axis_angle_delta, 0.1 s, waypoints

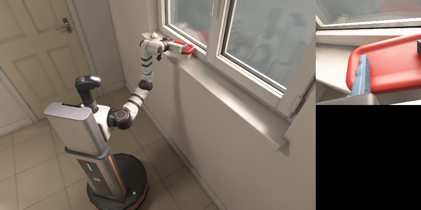R 527 -369 1207, 90 -30 -32, -32 -95 1, 80. Camera -607 -604 1833, 67 22 -71, 25 -97 -6

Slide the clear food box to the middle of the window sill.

position: 0.1 -0.2 -0.9; rotation: 0.61 0.79 0.07 2.0; gripper: 8.0
